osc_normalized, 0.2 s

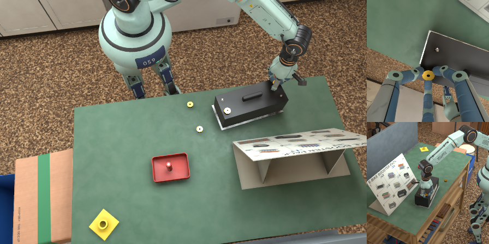R 520 346 118, 0 1 -100, -43 -90 -1, 20, tips 0 -18 146, 16 10 146, -15 9 146. Base. Camera 850 -241 1097, -35 18 -92, 51 86 -3

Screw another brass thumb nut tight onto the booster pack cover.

[-0.001, 0.002, 0.000, 0.000, 0.000, -0.020, 0.66, 0.000, -0.034, 0.007, 0.035, 0.026, 0.007, -0.043, 0.025, 0.007, 0.000, 0.000, 0.000]
